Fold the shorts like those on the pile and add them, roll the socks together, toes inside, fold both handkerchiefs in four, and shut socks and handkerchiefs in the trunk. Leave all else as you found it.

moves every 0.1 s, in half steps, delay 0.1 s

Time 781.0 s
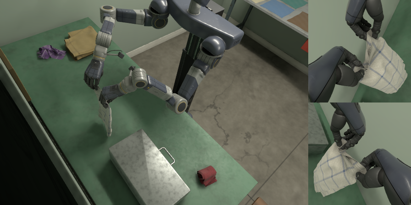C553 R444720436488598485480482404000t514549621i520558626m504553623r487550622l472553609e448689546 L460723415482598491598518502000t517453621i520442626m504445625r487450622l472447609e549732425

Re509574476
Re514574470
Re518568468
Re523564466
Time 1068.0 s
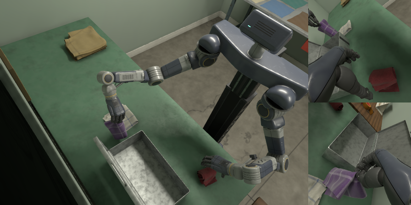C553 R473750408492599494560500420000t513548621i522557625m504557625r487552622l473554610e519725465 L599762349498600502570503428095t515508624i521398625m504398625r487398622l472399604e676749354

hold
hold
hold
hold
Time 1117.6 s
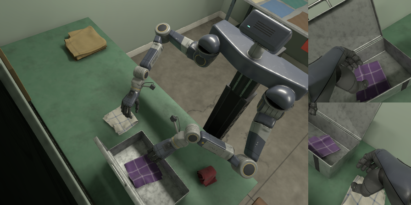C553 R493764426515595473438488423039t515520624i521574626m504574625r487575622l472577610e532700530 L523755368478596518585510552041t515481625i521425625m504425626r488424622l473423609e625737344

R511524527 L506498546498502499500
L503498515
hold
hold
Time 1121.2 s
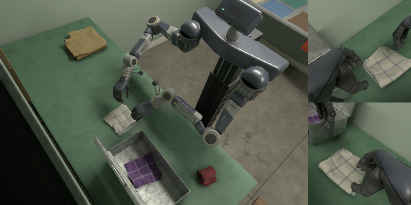C553 R477777461515596475442488420040t515519624i521574626m504574625r487575622l472577610e519710562 L500767430480596517590512542043t515482625i521424625m504424626r488424622l473422609e593742382

R507520501 L492540522
R507522501e501512496 L492542522e493506515
R506524499e499512494 L493546521
R507526498e499514494 L493548518
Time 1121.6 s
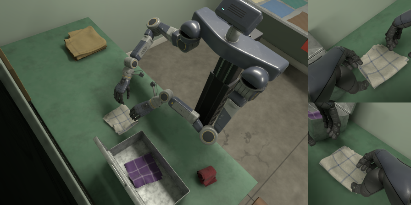C553 R478782462515596475442488420040t515519624i521574626m504574625r487575622l472577610e520713562 L498776435480596517590512541043t515482625i521424625m504424626r488424622l473422609e591744386

R507526498e502520494 L493552518
R506524499e502518494 L493548512
R506514499e501510496 L496530507
Re498502499
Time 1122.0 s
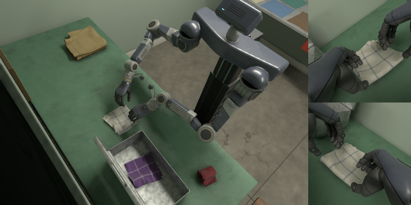C553 R479788462515596475442488420040t515519624i521574626m504574625r487575622l472577610e520716561 L496787439480596517590512542043t515482625i521424625m504424626r488424622l473422609e591746390

R503498500
hold
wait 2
R501498498
hold
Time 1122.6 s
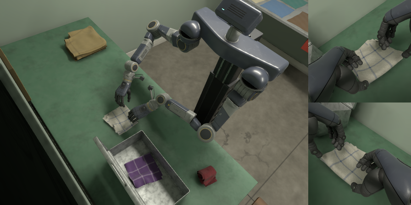C553 R479788462515596475442488420040t515519624i521574626m504574625r487575622l472577610e520717561 L495788439480596517590512542043t515482625i521424625m504424626r488424622l473422609e591746390

hold
hold
R503506500 L503506500
R503514500 L503514500
R503518500 L503518500
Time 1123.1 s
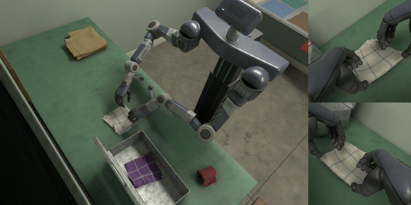C553 R479789461515596475442488420040t515519624i521574626m504574625r487575622l472577610e520717560 L495789439479596517590512542043t515482625i521424625m504424626r488424622l473422609e591747390

R503518500 L503518500
R503518503 L504518501
R503518503 L504518501
R503516500 L503518500
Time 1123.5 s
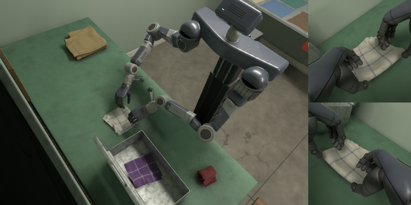C553 R479793461515596475442488420040t515519624i521574626m504574625r487575622l472577610e521720560 L495793439480596517590512542043t515482625i521424625m504424626r488424622l473422609e592748391

R503516500 L503518500
R503518500498500499500 L503518500
R503518503 L503518500
R503516503e501508496 L503516503
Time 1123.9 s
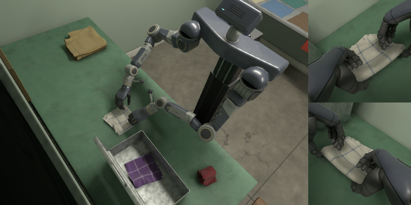C553 R479798462515595474442488420040t515519624i521574626m504574625r487575622l472577610e522724559 L495797439480596517590512542043t515482625i521424625m504424626r488424622l473422609e593749392

R502516501e499506494 L504516501
L503510500
R504502498
hold
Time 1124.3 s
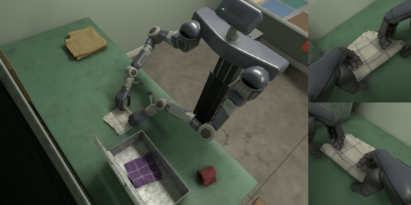C553 R479801462515595474442487420041t515519624i521574626m504574625r487575622l472577610e523726558 L496801439479596517590512542043t515482625i521424625m504424626r488424622l473422609e593749393

hold
R500500500503502500500 L501500498503498497500r500501500
R500500500505502497500 L500502500505498494500
R501502498505500494500 L500502500506500492500
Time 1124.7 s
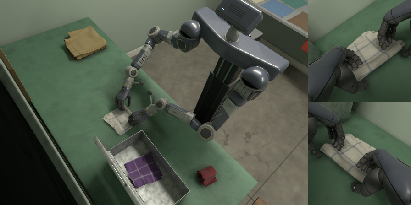C553 R479801462515596475441488420040t515519624i521574626m504574625r487575622l472577610e522725558 L496801439480596517590511542043t515482625i521424625m504424626r488424622l473422609e593749393

R500502500505500494500 L500502500505500494500
hold
R503502500r500501500 L503500500501500498500
R503502500501500498500
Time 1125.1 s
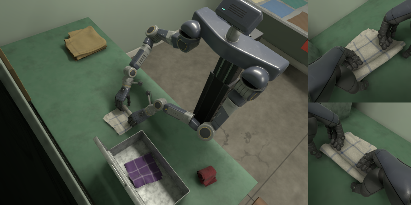C553 R479801462519596478441493420040t515519624i521574626m504574625r488575621l472577610e519723556 L495801439484597521590505543043t515482625i521424625m504424625r488424622l473422609e592748393

hold
Lm501500500r500499500
Ri500499500r500498501l500498500 Lt500499500r500502500l500503500
Rt500505500i499497500m500499500r500494500l500494500 Lt501494499i500503500m500502500r500506500l500506500
Rt500503500m500497500r500497500l500499500 Lt500496500m500504500r500503500l500503500
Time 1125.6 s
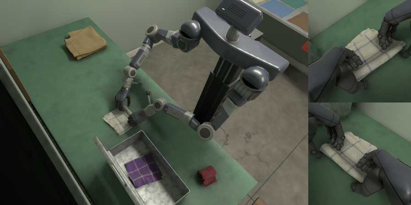C553 R479801462519596478440493420040t515519624i521574626m504574625r488575621l472576610e519723556 L495801439485597521590505543043t515482625i521424625m504424625r488424622l473423609e591748393

R503502500t500504500i500497500m500499500r500494500l500496500 L501502498t500495499m500502499r500505500l500504500
Rt501511498i500493499m500497500r500494500l500496500 Lt501488498i499506499m500503499r500505500l500503500
Rt500502500i500498500m500499500r500495500 Lt500498500i500502500m500501500l500504500
Rt500505499i500496499m500497500r499495500l500496500 Lt500495499i500504499m500502500r500504500
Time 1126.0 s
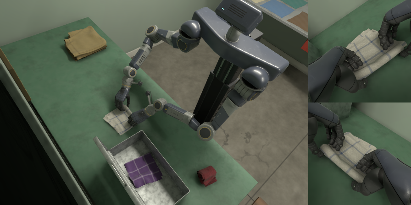C553 R479801462519596478441493420031t515525624i521570625m504572625r488570621l472571610e519723556 L495801439485597521590505543031t515474624i521428625m504428625r488429622l473428609e591748393

Rt499497501i501500500m500501500r499498500l500499500 Lt499503501i500499501m500499501r500502500
R503502500t500502500i500498500m500499500r500497500l500498500 L502502501t500496500i500502500m500501500r500502500l500501500
Rt500503500i500498500r500497500 Lt501492498i500505499m500502499r499502500l500502500
Rt500503500l500498499 Lt501493499i500505499m500503500r499503500
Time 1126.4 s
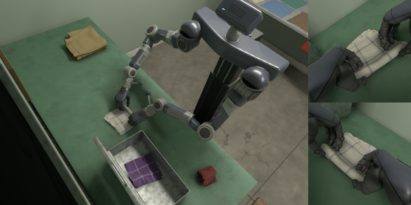C553 R479801461519596478441493420026t515528624i521567625m504571625r488567621l472568610e519723556 L495801439485597521590505543025t515471624i521431625m504429625r488432622l473431609e591748393

Rt500503500i500498500m500498500r500497500l500498499 Lr500503500l500502500
Rt500503500i500497500m500498500r500497500l500498500 Lr500503500l500502500
Rt500504499i500497500m500497500r500497500l500498500 Lt500498500i500502500m500502500r500503500l500503500
R503502500t500507498i500495499m500497500r500496501l500498500 Lt500496499i500503500m500502500r500503500
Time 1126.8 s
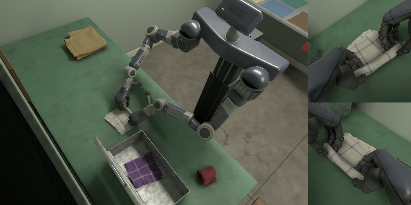C553 R478801461519596478441493420019t516532624i521563625m504568625r488564621l472565609e519723556 L495801439485597521590505542017t516465623i521435624m504432625r488435621l473433609e591748393

Rt500508498i500495499m500496500l500498500 L501502498t500494498i500504499m500503499r500503500l500502500
Rt500508498i500495499m500496499l500498500 Lt500491497i500506499m500504499r500503500l500502500
R503504500r499497500l500498500 Lt500493498
Rt500505498i500496499m500498499r499496500l500497500 Lt500493498i500504499r500502500
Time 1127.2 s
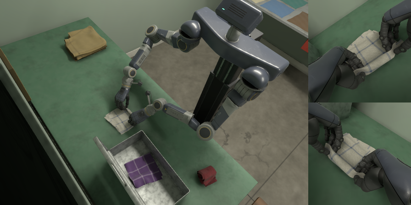C553 R478801461519596478441493420007t516539622i521558624m504564624r488562622l472563609e519723556 L495801439485597521590505542006t517459621i521440624m504436624r488437621l473436609e591748393

Rt500504499m500498500 L503502497t500492497i499506498m500503499r500503500l500502500
Rt500505499i499496499m500498500r500498499 Lt500490496i499507498m500504499
Rt501510496i499494498m500497499r500497499 Lt500489495i499508497m500504499
R502504501t501513495i499491497m500496499l501499500 L503502497t501487494i500510497m500504499r500502500l500501500
Rt501515494i500490497m500495499l501498500 Lt501485493i500511496m500505499l500501500
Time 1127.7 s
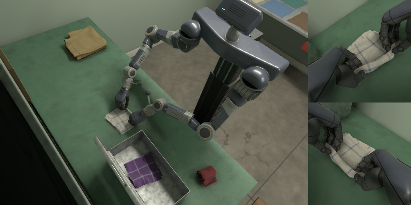C553 R478801461519596478441493420001t516543621i521557624m504561624r487559621l472560609e518723556 L495801439485597521590505542001t517455620i520440624m504439624r488440621l473438609e591748393

L503502497t501484493i500512496r500502500
Rt501516493i499487496m500496499r500498500l500498500 Ll500501500
Rt501516492m500496498l500498500 Lt501484492i499514495m500505498r500502500l500502500
R502504501t502518492i499486495m500495499l500498500 L503502497t501484492m500506498r500502500
Rt502519491i500485494m501495498r500498499l500498500 Lr500502500
Rt502520491m501495498 Lt501483492
